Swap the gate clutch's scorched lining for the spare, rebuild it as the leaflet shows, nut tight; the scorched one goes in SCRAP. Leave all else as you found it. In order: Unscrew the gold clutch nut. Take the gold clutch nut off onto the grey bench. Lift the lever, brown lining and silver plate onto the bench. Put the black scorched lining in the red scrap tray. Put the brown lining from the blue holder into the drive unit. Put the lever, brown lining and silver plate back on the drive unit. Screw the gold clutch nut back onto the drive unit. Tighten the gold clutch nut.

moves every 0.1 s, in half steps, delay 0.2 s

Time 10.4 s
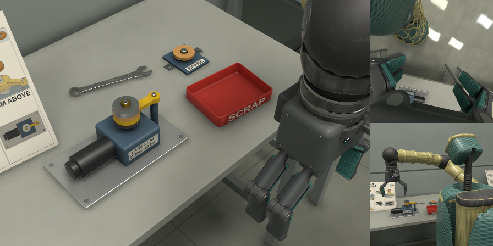C546 R535615333500600500426500432112e561579449

hold
R493504510500514500500e515480511
R484508527500536500500e529466524
R473512549500560500500
R460520566500584500500
R452524575498598500500
R452524577500602500500
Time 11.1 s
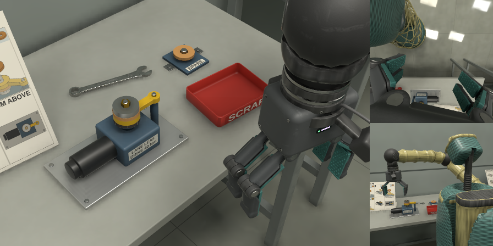C546 R529618342500600500405500470112e568572456

R452524577500602500500
R452524575500602502500
R452524575500602502500
R454524576500602500500
R452524577500602500500
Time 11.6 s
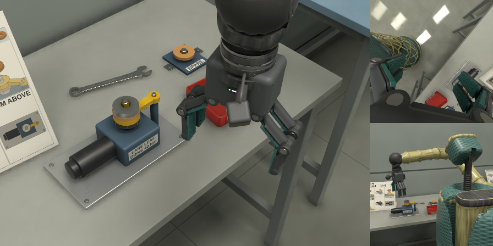C546 R518625361500600500416500554112e578565465

R452526577500600500500
R454526576502600500500
R454526576502602502500
R452526575502602502500
R452526575500602500500
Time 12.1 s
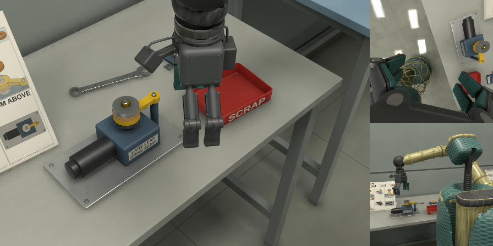C546 R503633385500600500507500600112e589555468

R452528575500602500500
R454528576502600500500e511474475
R454528574502600502500e506476468
R454530574502602502500e500484468
R454532576500602500500e494490468
